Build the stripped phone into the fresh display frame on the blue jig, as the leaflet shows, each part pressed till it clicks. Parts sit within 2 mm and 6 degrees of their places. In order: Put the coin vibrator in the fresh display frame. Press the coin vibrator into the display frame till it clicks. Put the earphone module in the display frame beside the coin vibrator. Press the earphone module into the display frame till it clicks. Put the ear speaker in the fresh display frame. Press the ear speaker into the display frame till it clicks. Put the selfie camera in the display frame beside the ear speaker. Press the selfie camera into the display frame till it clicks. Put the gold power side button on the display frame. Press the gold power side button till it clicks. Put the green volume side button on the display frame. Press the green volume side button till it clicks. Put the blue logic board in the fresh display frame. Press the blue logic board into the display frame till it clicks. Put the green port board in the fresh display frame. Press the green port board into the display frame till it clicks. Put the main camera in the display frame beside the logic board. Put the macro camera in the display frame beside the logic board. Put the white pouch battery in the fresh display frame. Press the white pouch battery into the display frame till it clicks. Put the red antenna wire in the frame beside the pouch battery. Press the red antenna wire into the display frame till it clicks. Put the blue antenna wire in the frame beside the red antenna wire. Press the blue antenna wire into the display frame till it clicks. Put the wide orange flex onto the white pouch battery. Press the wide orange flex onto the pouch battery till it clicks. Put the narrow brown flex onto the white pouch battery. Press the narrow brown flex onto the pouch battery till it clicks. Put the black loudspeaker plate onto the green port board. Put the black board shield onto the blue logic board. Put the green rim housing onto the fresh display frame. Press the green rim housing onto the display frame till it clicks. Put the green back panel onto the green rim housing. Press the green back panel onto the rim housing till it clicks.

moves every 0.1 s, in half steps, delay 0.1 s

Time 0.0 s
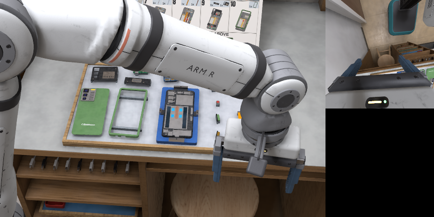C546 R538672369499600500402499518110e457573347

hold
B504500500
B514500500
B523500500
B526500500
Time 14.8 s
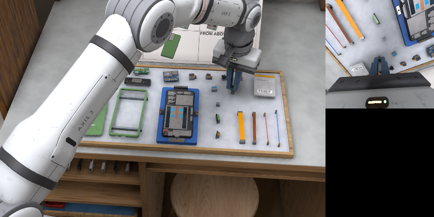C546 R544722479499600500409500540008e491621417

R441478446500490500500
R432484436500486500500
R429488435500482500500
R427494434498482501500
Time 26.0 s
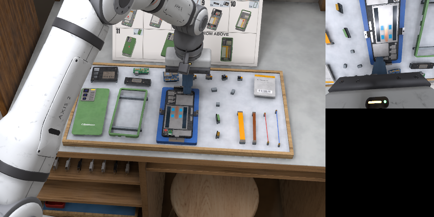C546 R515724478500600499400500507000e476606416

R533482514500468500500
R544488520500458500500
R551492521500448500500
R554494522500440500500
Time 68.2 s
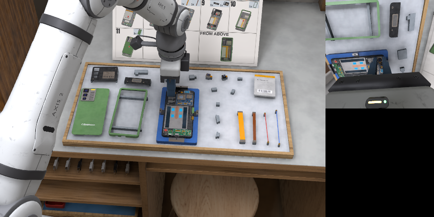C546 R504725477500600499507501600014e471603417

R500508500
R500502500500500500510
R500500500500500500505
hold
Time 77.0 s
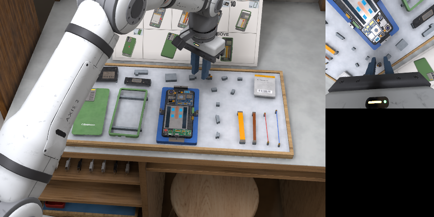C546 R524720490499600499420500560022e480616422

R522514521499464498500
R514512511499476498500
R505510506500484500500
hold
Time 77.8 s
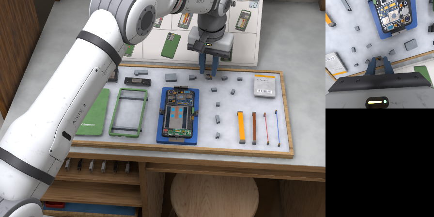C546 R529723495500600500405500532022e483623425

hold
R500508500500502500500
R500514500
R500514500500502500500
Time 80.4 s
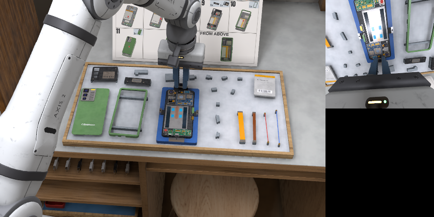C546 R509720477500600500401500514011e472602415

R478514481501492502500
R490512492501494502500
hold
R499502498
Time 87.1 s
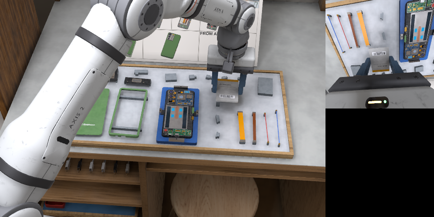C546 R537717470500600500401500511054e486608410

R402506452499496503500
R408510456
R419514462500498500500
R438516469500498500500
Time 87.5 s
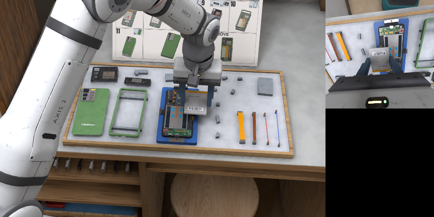C546 R517718460500600500400500509054e476596405

R457518478
R477516488498498501500
R491512495
R497506499
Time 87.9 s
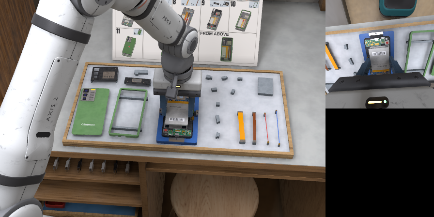C546 R508722455500600500400500508054e472593404

hold
hold
hold
R500502500
R500506500
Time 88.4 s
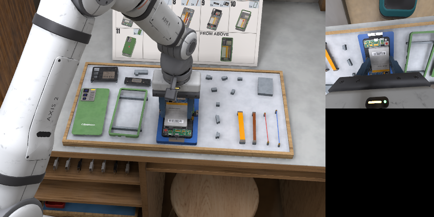C546 R507723455500600499400500507054e472594405

R500506500
R500506500500500500510
R500502500502500499505
hold
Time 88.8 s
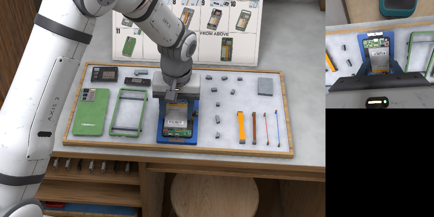C546 R507724455500600499400500507057e472594405

R500500500500500500500
R500500500
hold
hold
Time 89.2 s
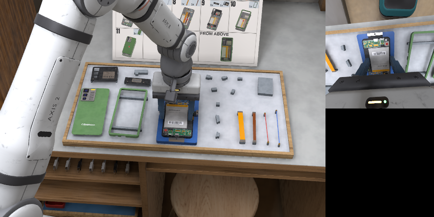C546 R507724455500600499400500507059e472594405

R500494500
R502492499500500500475
hold
R499498498
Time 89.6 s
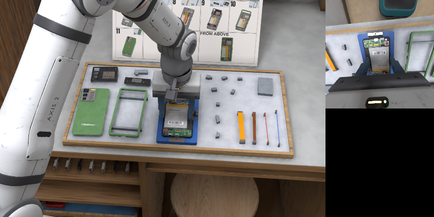C546 R507723455500600499400500507059e472594405

hold
hold
hold
hold
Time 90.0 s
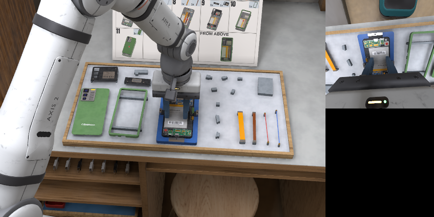C546 R507723455500600499400500507034e472594405

R500502500
R500506500
R500510500
R500512500
R500514500
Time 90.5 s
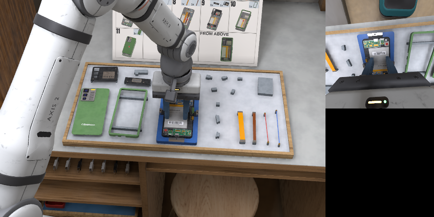C546 R507724455500600500400500507034e472594405

R500518500
hold
hold
R500502500
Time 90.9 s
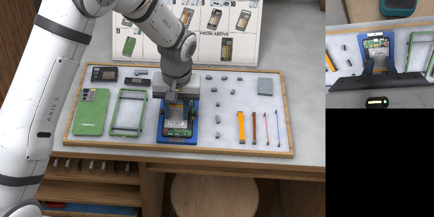C546 R507724455500600500400500507034e472595405

R504486498500500500479
R521474497
R543468494
R574476489
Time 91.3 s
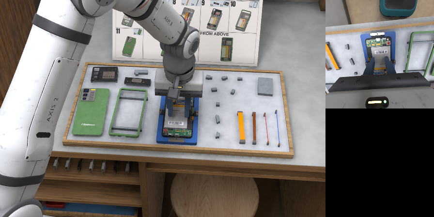C546 R510721455500600500400500507025e472593404

R597482487
R610488486
R612494485500498500500
R613502484
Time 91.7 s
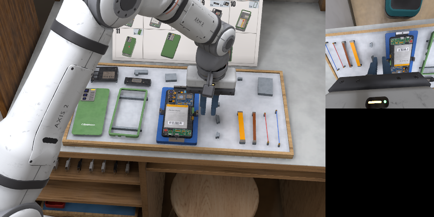C546 R530717452499600500400499507013e480596401

R613504484
R608508487
R597512487
R578518489
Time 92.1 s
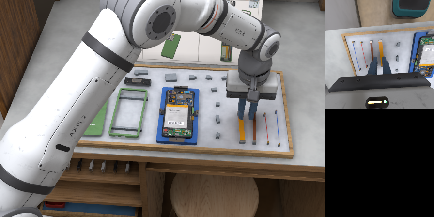C546 R552719449499600500400499506013e492605400

R559520491
R535518495
R517514499
R506508499
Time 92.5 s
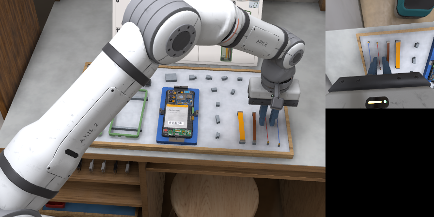C546 R563723448499600500400499506013e500613400

hold
hold
hold
R498508501
R500514500500498500500
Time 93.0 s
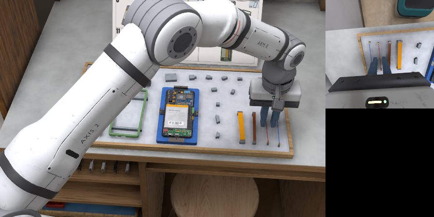C546 R563723448499600500400499506013e501614401

R500516500
R500510500
hold
hold
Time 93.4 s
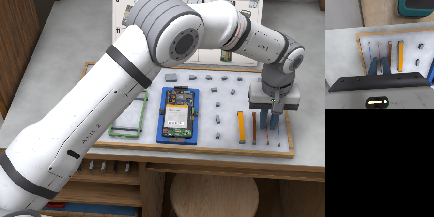C546 R563726448499600500400499505013e501615401

R500500500500500500487
hold
hold
hold
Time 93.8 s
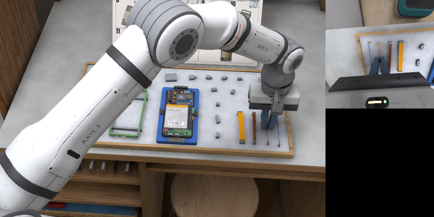C546 R563726448499600500400499505003e501615401

R499498498
R499492498
R497484499
R484476503
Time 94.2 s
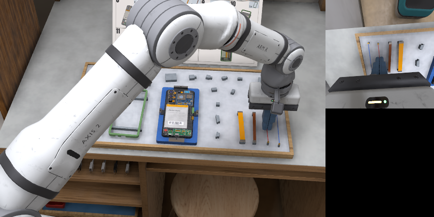C546 R563726448499600500400499505000e501615401

R466472507
R440472512
R418478513500502500500
R405486514
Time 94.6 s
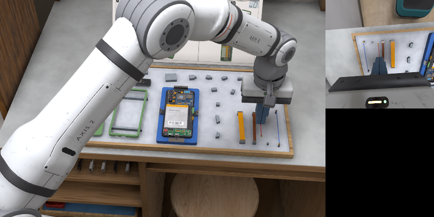C546 R557721449499600500400499505000e496609401

R402490516
R402496516
R402500516
R406506516
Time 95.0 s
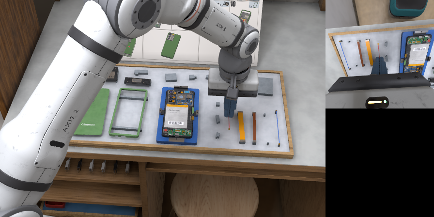C546 R537718452500600500400500506000e485600401

R414508514500502500500
R431512511
R447512509
R469514505
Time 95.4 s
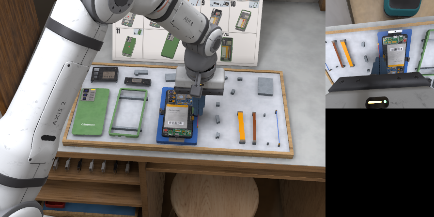C546 R519720455500600500400500507000e477595403

R486512502
R494508501
hold
hold
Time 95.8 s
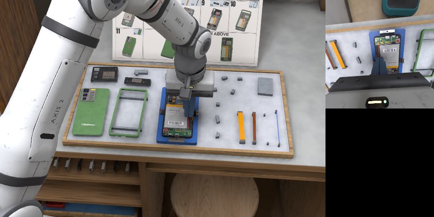C546 R515722455500600500400500507000e475596404

hold
R502504499
R502508499
R500508500
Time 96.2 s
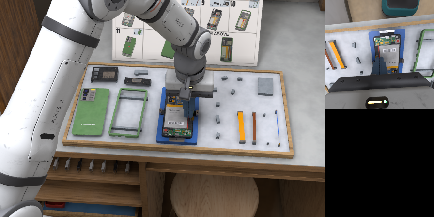C546 R515723455500600500400500507000e476596405

R500506500500500500510
R500502500500500500507
hold
hold
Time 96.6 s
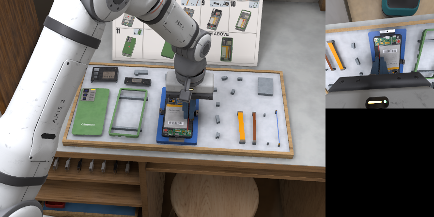C546 R515724455500600499400500507007e476597405

hold
R499496498
R499492498500500500495
hold
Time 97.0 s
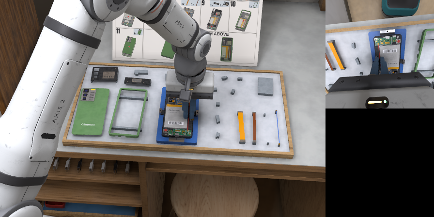C546 R515724455500600500400500507000e476596405

hold
R500506500
R500512500
R500510500
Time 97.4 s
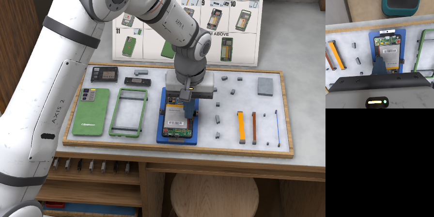C546 R515724455500600500400500507000e476596405

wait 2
R500496500
R504486498500500500513
R521474497
R543470494
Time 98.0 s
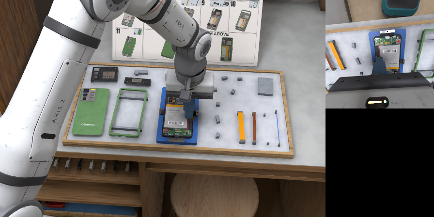C546 R515723455500600499400500507001e476596405

R573476491
R595484488
R607492485500502500500
R612496485
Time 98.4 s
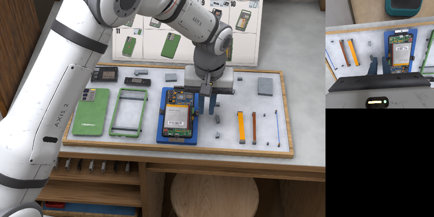C546 R528718454500600500400500507013e481597402

R613500484
R612504485
R605508486500502500500
R595512488
